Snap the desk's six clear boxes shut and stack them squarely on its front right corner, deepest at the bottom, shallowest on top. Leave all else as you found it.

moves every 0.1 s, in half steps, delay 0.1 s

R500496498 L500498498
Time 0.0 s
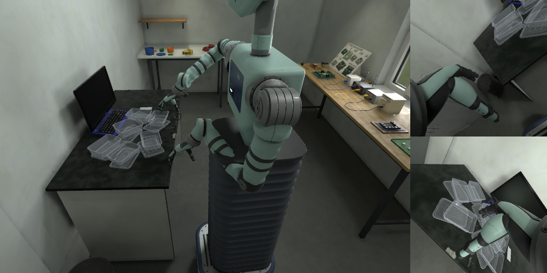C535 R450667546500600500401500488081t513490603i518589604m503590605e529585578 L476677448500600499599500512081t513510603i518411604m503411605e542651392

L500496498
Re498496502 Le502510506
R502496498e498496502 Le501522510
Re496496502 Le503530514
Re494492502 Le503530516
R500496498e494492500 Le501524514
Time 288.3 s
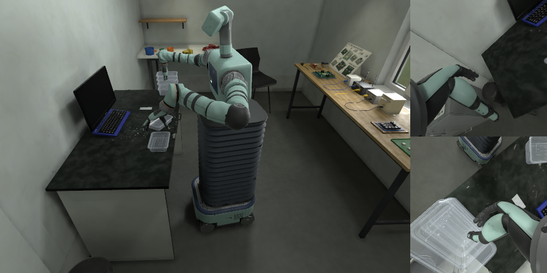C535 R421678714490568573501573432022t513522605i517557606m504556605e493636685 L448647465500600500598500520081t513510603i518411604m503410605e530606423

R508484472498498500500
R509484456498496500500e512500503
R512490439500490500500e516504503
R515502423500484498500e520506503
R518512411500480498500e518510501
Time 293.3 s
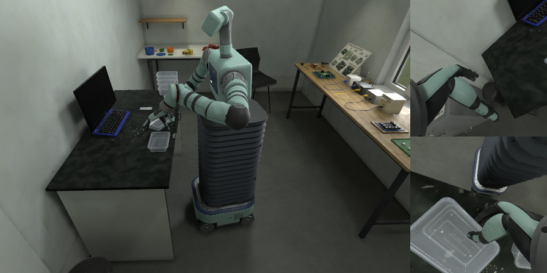C535 R434714592434566535559575469022t513522605i517557606m504556605e477671646 L448647464500600500598500520081t513510603i518411604m503410605e531606423

R502498500
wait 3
Rt500507500i500494500m500495500
hold
Ri500493500
Rt500506500i500493500m500495500
Rt500502500i500493500m500495500
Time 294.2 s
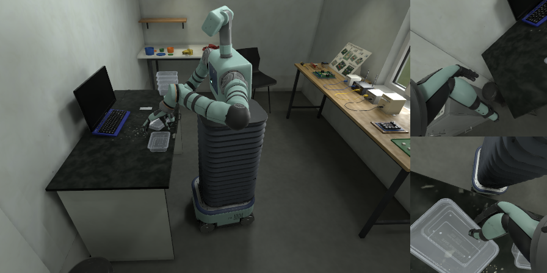C535 R434714591434566535559575469009t513528605i518550606m504550605e477671646 L448647464500600500598500520081t513510603i518411604m503410605e530606423

Rt500500499i500498499m500495500
Rt500500499i500500499m500495500
Rm500495500
Rt500502499i500498499m500500499
Rt501507498i500494498m500499498
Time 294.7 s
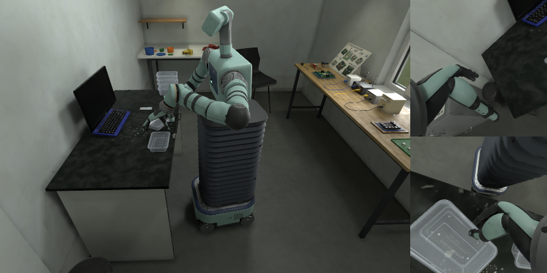C535 R434714591434566535559575469007t513528605i518549605m504546606e477671646 L448647464500600500598500520081t513510603i518411604m503410605e530606423

Rt501511497i500492498m500499498
Rm500497499
Rt501511497i499493498
Ri499492497m500496498
R502494502t501512496m500495498
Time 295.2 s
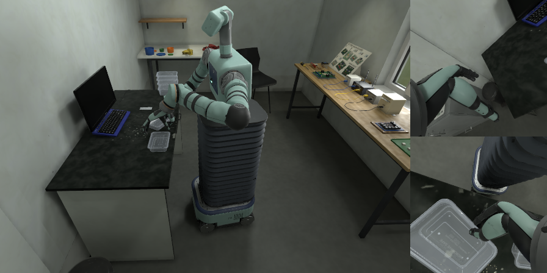C535 R434714591434567535559575469004t513530604i518546605m504546605e477671646 L448647464500600500598500520081t513510603i518411604m503410605e530606423

R504488502t501513496i499491497
R505478508498500500500
R505468516498502500500
R502458532498506500500e501486524
R501448550498512500500e502478538
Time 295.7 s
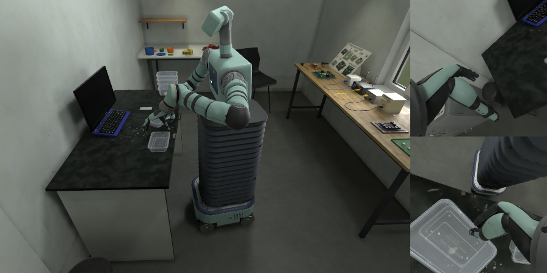C535 R434707595435567535558574467003t513530605i517545605m504546605e477668650 L448647464500600500598500520081t513510603i518411604m503410605e531606423

R498444568498516500500e501466552
R493446582500520500500e502454562
R488444589502522500500e506446564
R488444593502522500500e512442565
R488446593500522500500e516438563
